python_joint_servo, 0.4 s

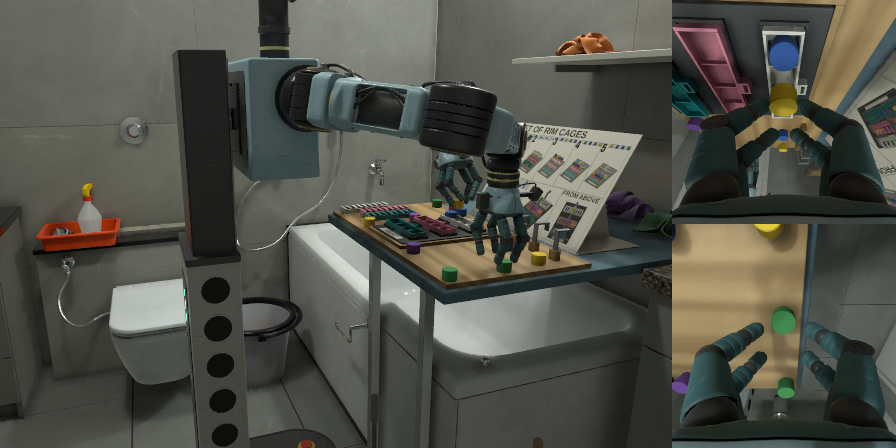R joints 80 70 -92 115 -98 81 -45, 421 -291 55, 0 0 -100, 1 -100 0, 40, tips 19 -28 131, 19 28 131, -19 28 131, -19 -28 131. L joints 92 26 -102 81 -71 59 50, 530 9 96, 1 -42 -91, 100 2 0, 25, tips 19 20 131, 19 -21 131, -19 -13 129, -19 15 129. Torso joints 723. Base. Camera -218 -1133 380, 33 91 -26, 94 -34 0
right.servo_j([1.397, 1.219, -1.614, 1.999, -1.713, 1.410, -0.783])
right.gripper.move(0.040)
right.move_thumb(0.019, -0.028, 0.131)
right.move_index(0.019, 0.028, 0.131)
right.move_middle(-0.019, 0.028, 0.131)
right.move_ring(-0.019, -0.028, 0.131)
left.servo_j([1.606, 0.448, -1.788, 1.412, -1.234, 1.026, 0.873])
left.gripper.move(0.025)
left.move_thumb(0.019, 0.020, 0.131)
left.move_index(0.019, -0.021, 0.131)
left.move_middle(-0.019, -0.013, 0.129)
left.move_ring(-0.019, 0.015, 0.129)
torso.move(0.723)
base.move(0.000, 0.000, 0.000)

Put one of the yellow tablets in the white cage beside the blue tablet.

right.servo_j([1.397, 1.220, -1.614, 2.000, -1.714, 1.410, -0.783])
left.servo_j([1.569, 0.433, -1.799, 1.397, -1.247, 1.002, 0.852])
left.gripper.move(0.010)
left.move_thumb(0.019, 0.016, 0.129)
left.move_index(0.019, -0.014, 0.129)
left.move_middle(-0.019, -0.014, 0.129)
left.move_ring(-0.019, 0.016, 0.129)
base.move(0.000, 0.000, -0.001)
